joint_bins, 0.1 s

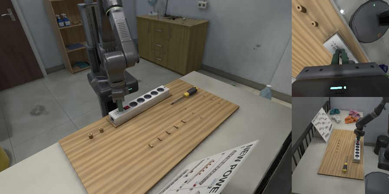R joints 6 31 108 0 41 106, 427 -107 73, 0 0 -100, -93 37 0, 7. Torso joints 424. Base. Camera 1012 -306 556, -71 41 -58, 52 86 -3

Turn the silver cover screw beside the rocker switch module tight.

128 128 128 128 128 128 52 128 128 128 128
